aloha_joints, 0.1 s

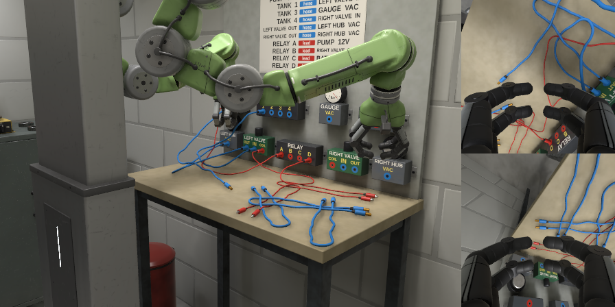R joints 49 -31 84 57 155 135 -37, 407 -417 178, 33 24 -91, -58 82 0, 13, tips 18 -15 130, 18 14 130, -18 15 130, -18 -14 130. L joints -11 -29 81 63 56 -146 -80, 454 137 175, 6 3 -100, 85 52 7, 14, tips 19 15 131, 18 -15 131, -18 -15 131, -18 15 131. Torso joints 817. Base. Camera -517 -888 395, 68 70 -21, 72 -70 0
[-0.189, -0.510, 1.416, 1.099, 0.981, -2.556, -1.390, 0.11, 0.019, 0.015, 0.131, 0.018, -0.015, 0.131, -0.018, -0.015, 0.131, -0.018, 0.015, 0.131, 0.856, -0.543, 1.475, 0.990, 2.704, 2.349, -0.638, 0.11, 0.018, -0.015, 0.130, 0.018, 0.014, 0.130, -0.018, 0.015, 0.130, -0.018, -0.014, 0.130, 0.817, 0.000, 0.000, 0.000]

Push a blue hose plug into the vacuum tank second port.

[-0.242, -0.524, 1.265, 1.216, 0.973, -2.501, -1.698, 0.11, 0.019, 0.015, 0.131, 0.018, -0.015, 0.131, -0.018, -0.016, 0.130, -0.018, 0.016, 0.130, 0.855, -0.541, 1.473, 0.989, 2.705, 2.348, -0.637, 0.11, 0.018, -0.015, 0.130, 0.018, 0.015, 0.130, -0.018, 0.014, 0.131, -0.018, -0.015, 0.130, 0.817, 0.000, 0.000, 0.000]
